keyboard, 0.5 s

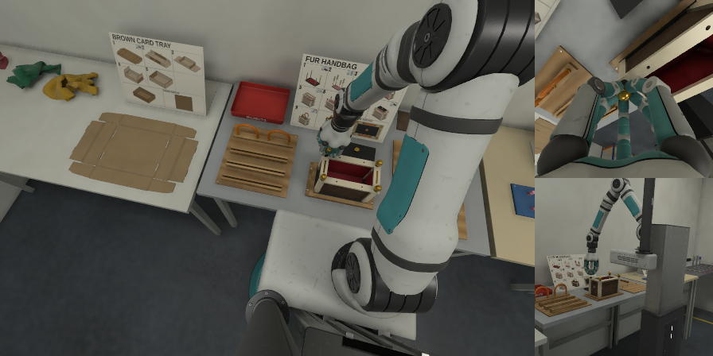R 221 770 441, -1 100 0, -26 0 -97, 15, tips 0 -15 146, 16 -5 146, 9 13 146, -9 12 147, -14 -5 146. Base. Camera 938, 0 92 39, 100 0 0

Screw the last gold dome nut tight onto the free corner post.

> f11 s1 x15
